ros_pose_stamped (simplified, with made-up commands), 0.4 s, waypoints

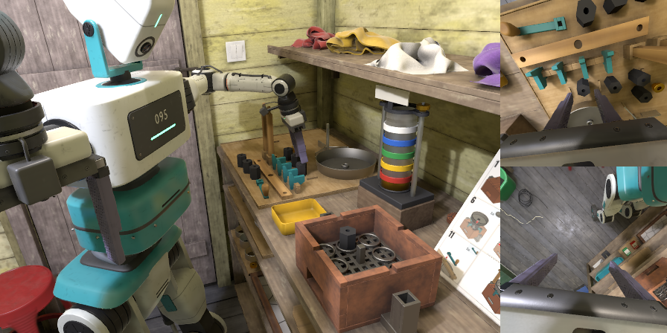R 240 -400 1137, 0 0 -100, 34 94 0, 128. L 340 531 924, 19 10 -98, -46 89 0, 53. Base. Camera 557 -632 1403, -30 87 -40, 95 30 -7
right_pose: {position: {x: 0.2402, y: -0.3997, z: 1.1373}, orientation: {x: -0.173, y: -0.985, z: -0.001, w: 0.001}}
right_gripper: {position: 0.1280}
left_pose: {position: {x: 0.3405, y: 0.5306, z: 0.9238}, orientation: {x: -0.235, y: 0.966, z: 0.026, w: 0.102}}
left_gripper: {position: 0.0529}
base: {forward: 0.0000, left: 0.0000, turn_left: 0.000}

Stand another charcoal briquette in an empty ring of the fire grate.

left_pose: {position: {x: 0.3406, y: 0.5312, z: 0.8871}, orientation: {x: -0.235, y: 0.966, z: 0.026, w: 0.102}}
